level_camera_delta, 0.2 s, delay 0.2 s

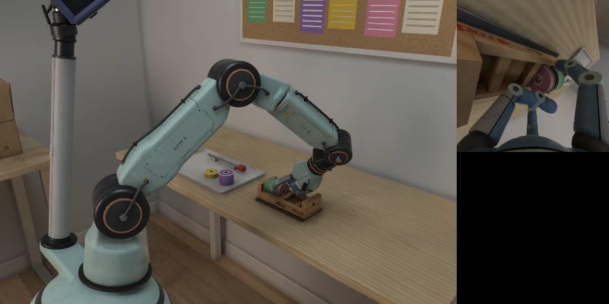R 174 582 1095, -43 77 46, -53 -63 56, 71, tips 0 28 102, 44 24 148, -46 24 148. Base. Camera 629, -1 37 93, 100 2 0

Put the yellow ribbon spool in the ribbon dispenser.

R500500500500500500492t500500500i495499499m507498499
